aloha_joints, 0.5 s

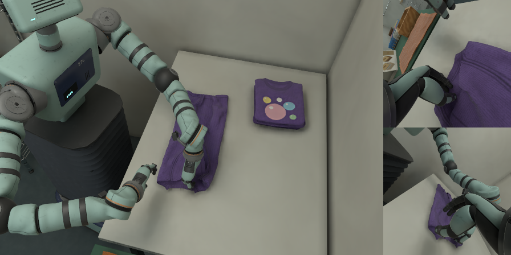R joints 60 70 -59 100 -58 60 89, 464 -155 86, -1 38 -92, -3 92 38, 35, tips 12 15 104, 18 63 105, 3 64 105. L joints 74 7 -39 56 82 -94 -9, 576 -57 19, 9 28 -96, -14 95 26, 12, tips 13 -27 104, 18 -51 106, 4 -52 105. Torso joints 222. Base. Camera 820 -559 1018, -27 55 -79, 90 44 0
[1.286, 0.122, -0.686, 0.970, 1.424, -1.643, -0.154, 0.14, 0.013, -0.027, 0.104, 0.018, -0.051, 0.106, 0.004, -0.052, 0.105, 1.055, 1.225, -1.024, 1.747, -1.012, 1.048, 1.550, 0.44, 0.012, 0.015, 0.104, 0.018, 0.063, 0.105, 0.003, 0.064, 0.105, 0.222, 0.000, 0.000, 0.000]

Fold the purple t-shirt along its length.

[1.251, 0.132, -0.664, 1.012, 1.411, -1.576, -0.183, 0.32, 0.012, -0.019, 0.104, 0.018, -0.059, 0.105, 0.004, -0.059, 0.105, 1.055, 1.225, -1.024, 1.747, -1.012, 1.048, 1.549, 0.44, 0.012, 0.016, 0.104, 0.018, 0.063, 0.105, 0.003, 0.063, 0.105, 0.222, 0.000, 0.000, 0.000]
